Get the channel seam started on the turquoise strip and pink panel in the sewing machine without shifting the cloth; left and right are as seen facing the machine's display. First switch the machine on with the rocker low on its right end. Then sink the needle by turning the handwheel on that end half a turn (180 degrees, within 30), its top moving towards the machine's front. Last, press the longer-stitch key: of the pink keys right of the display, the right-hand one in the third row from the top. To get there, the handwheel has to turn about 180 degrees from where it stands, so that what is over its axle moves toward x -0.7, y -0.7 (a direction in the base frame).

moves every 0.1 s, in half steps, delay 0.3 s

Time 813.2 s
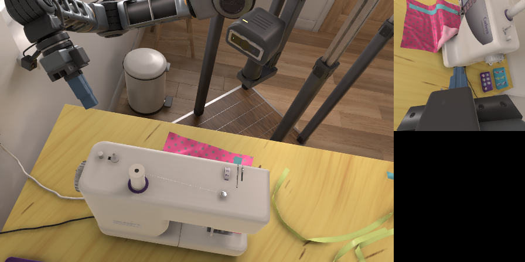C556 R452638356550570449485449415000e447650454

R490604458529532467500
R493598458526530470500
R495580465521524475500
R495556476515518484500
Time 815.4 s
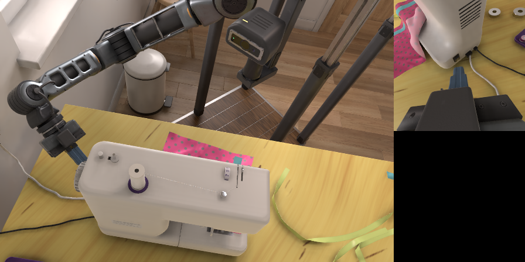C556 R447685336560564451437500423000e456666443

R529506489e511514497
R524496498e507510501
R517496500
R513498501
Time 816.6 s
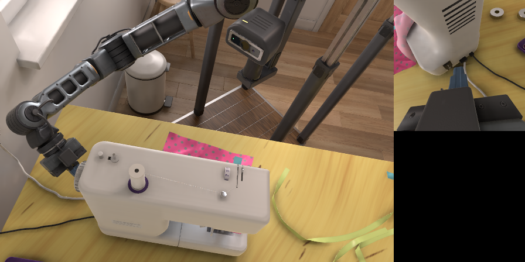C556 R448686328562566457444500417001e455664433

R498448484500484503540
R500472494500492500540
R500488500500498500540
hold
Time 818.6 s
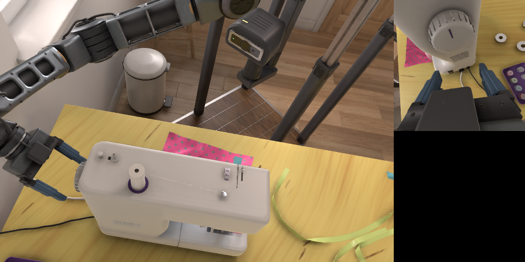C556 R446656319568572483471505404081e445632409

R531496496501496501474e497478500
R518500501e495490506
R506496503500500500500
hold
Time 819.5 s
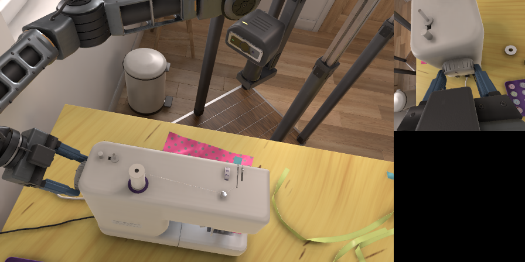C556 R454645316568574501486513402061e446611399

R503498497453500506500
R501498496439500509500
R501496496431500509500
R504496496427502511500
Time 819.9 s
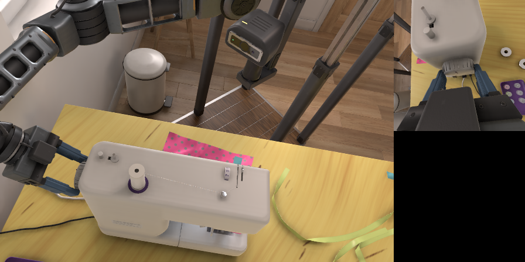C556 R454645316567574493486503401061e444613404

R504494496427502511500
R504494496427500511500e526612566
R507494496425500509500
R507492496427500508500
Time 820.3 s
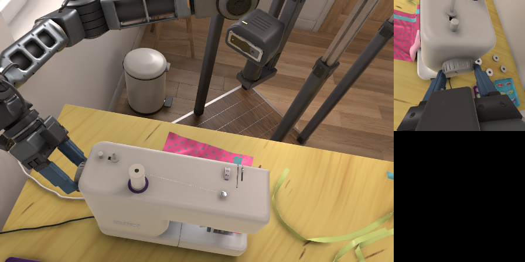C556 R453645315562568462488460409061e440627424

R507492496429500508500
R508492497435500507500
R507492498449500504500
R507494498466500501517
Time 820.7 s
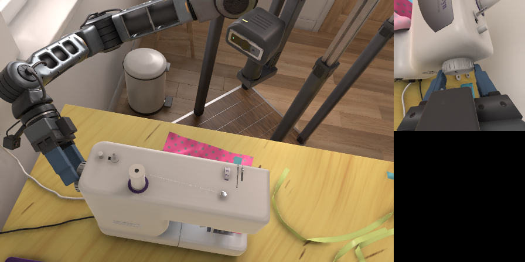C556 R453644314557538427494413450061e448652437

R507494498482500499500
hold
hold
hold
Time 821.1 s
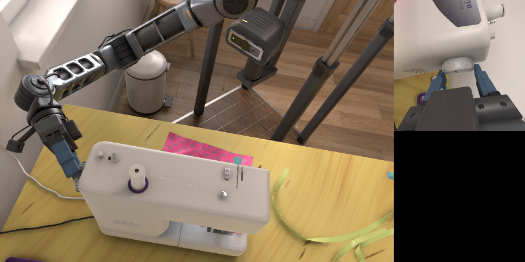C556 R453643314556511418499401486060e458669438

R501498501
R501498501503500500500
R501498501516500498500
R501498501532500495500
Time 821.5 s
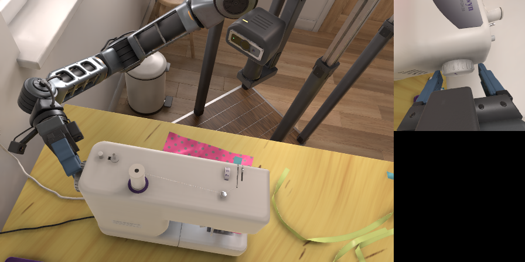C556 R454643314556509418499401489078e459670437

R503500503555498491500
R502502504576498489500
R502502504585500489500
R500502506589500488500
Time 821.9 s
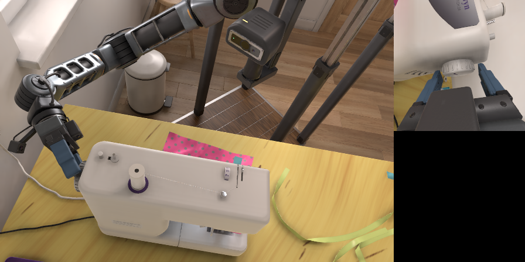C556 R454643314556517419497403477078e455665438

R500502506590500489500e469372416
R503500506590500489500
R503500506586500488500
R500496506578498491484
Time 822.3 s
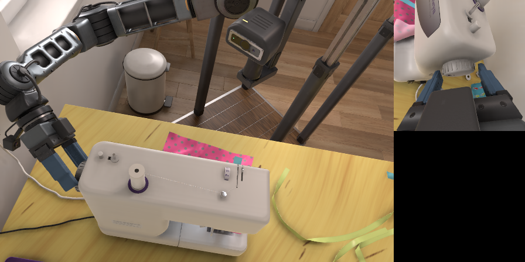C556 R454645314560556443489435425078e442637431

R502496504559498493500
R504496504540500496478
R503498503521500498500
hold
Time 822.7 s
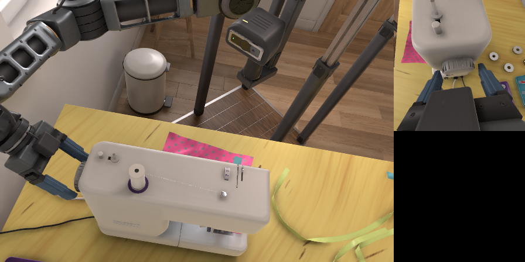C556 R454645315566574487486494401078e443615408

hold
hold
hold
R503500500497500500493
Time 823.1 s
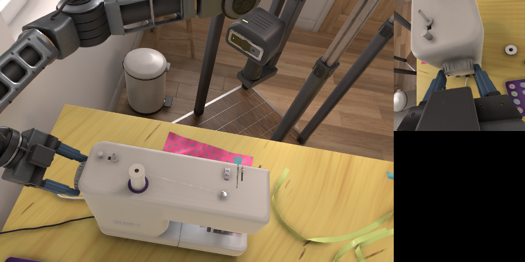C556 R454644316568574501486514402061e446611399

R503500497484500502504
R503500497470500505500
R503500497452500507500
R501500496438500507500
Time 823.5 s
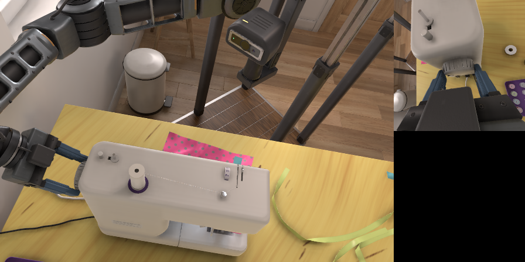C556 R454644316567574501486513402061e446611399

R503498494430500510500
R504496496427500511500
R505496494425500509500
R505494494425500509500
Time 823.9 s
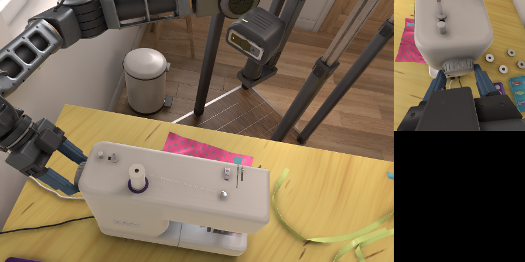C556 R454645315564572472487474404061e441618414

R505494494425500509500
R507492496425502509500
R507492496428502509500
R507492496434500509500
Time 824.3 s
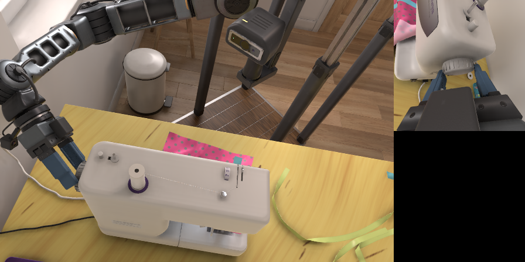C556 R453644315560554441491431428061e442638432

R508492497448500506500
R508494497465502502517
R507494498480502501500
hold
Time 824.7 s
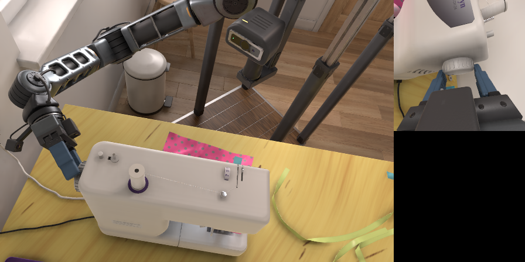C556 R453644314557518420498403477061e453662438

R507496498
hold
hold
hold
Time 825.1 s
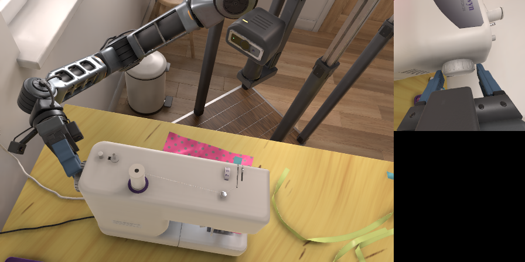C556 R454643314556509418499401488075e459669438

hold
R501496501
hold
R501494501
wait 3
R485494516506498500500e494494503
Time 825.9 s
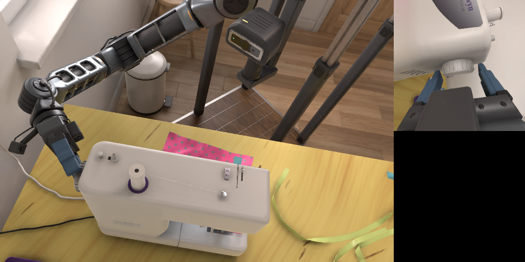C556 R454643314556508417498401489078e459670438

R468492533513500498460e485482516
R459488558524502492460
R463486577535506486460
R488486588545514476460
R519490587550520470460
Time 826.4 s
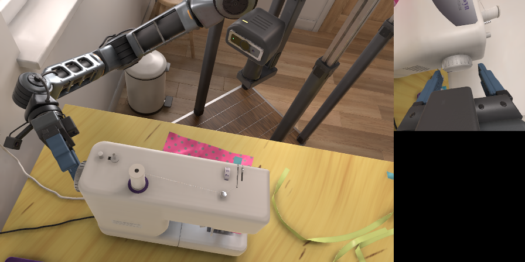C556 R450643317556512418497401484078e457668439

R542492575553520467460
R555492561553522465460
R566494538551522466461
R577494518551522466500e477438525
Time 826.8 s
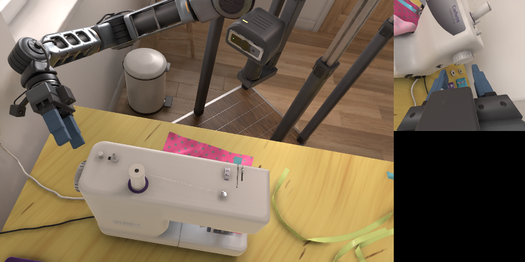C556 R447641335551529419479413455048e453660456

R585492498554522466500e467430497
R590492486553522465500e461422477
R589494479549520466500e462424461
R581494478544520470500e468430453
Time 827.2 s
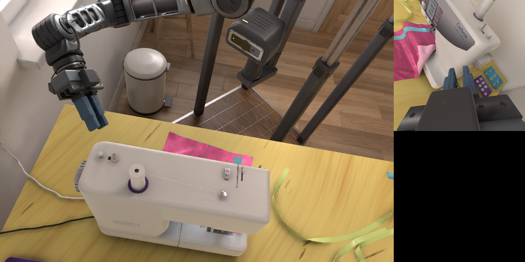C556 R458640344548545425453441435017e450648468

R563492483533514479500
R544494489522510485500
R521496495511506491500
R508496500
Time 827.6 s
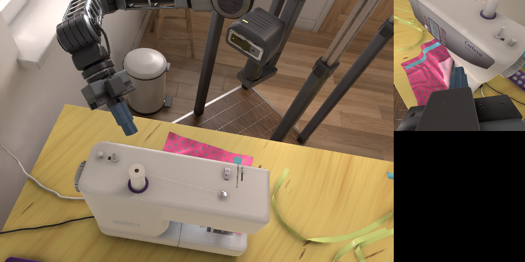C556 R479639340550561438430487430000e442632461

hold
hold
R523504497
R545514490
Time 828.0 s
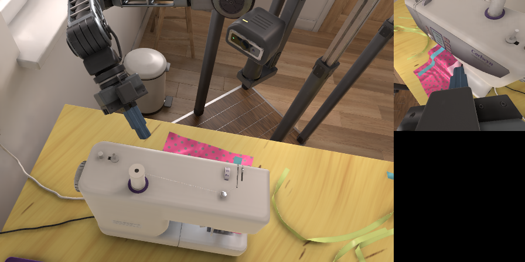C556 R485639339551564443426499433000e440627457

R569524483
R580526477
R563522474500498500500
R536514474
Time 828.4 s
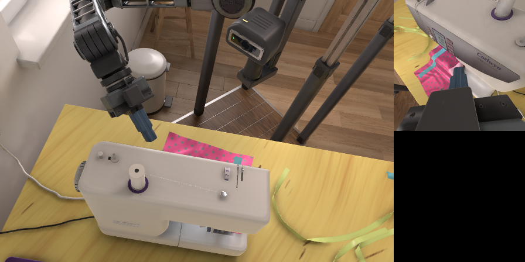C556 R488640338551564443426499433000e440627455

R516506477
R504502484
R500498492
R501496501
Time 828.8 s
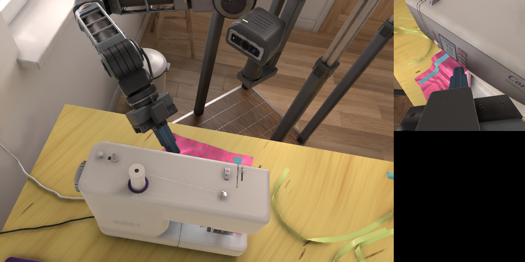C556 R502646333552564443426499432000e439628446

R504492525e502508524
R504484551500500500540
R495466569500500500540
R481446581500500500540
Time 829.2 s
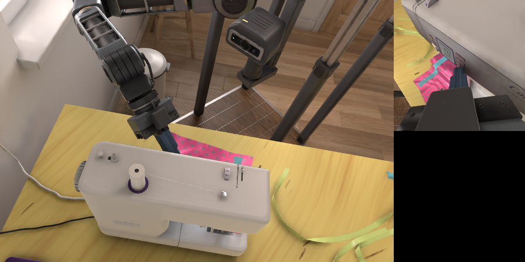C556 R503646330552564443427500432000e439628444

R471434586500500500540
R471434580500500500540
R479446563500500500540
R486464541500498500540e511498538
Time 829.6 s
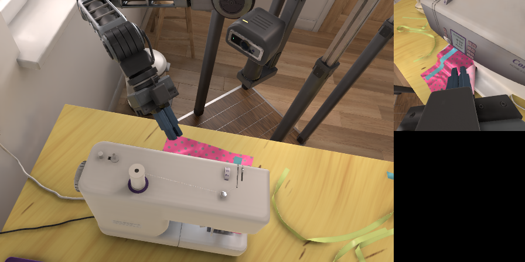C556 R501640344552564443426499433010e440626458

R494480521500498500540
R499492507500500500540
R503498500500500500539
R503498500
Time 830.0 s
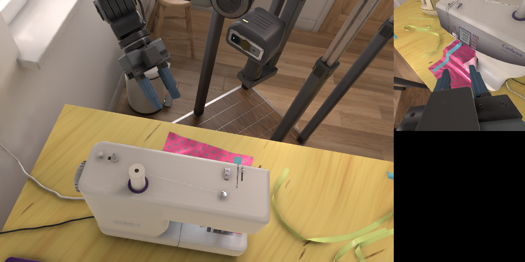C556 R496629357551564443426499433046e443622472

hold
hold
hold
hold
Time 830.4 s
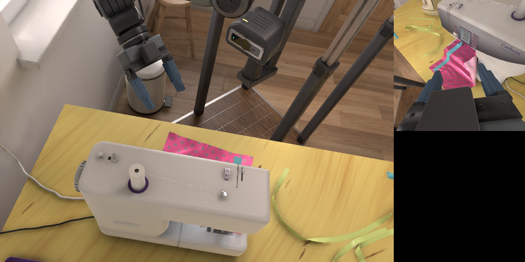C556 R496628358552564443426499433077e443623473

hold
hold
hold
hold
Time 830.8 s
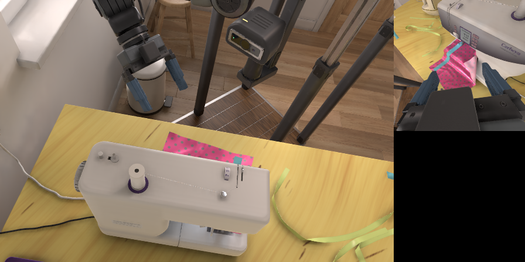C556 R495628358552564443426499433094e443623473

hold
hold
hold
hold
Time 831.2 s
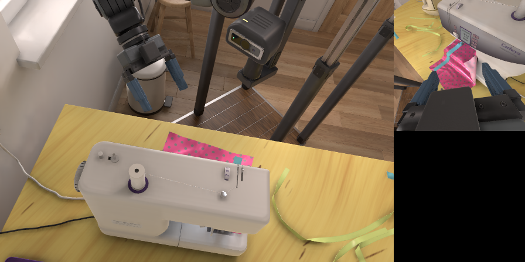C556 R495628358552564443426499433094e443623473

hold
hold
hold
hold
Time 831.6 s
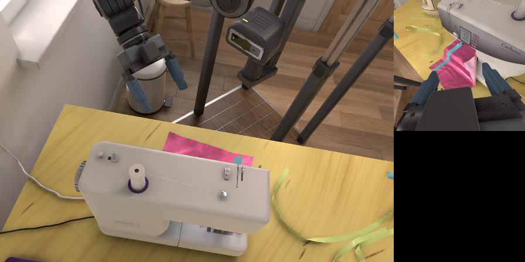C556 R495628358552564443426499433094e443623473

done
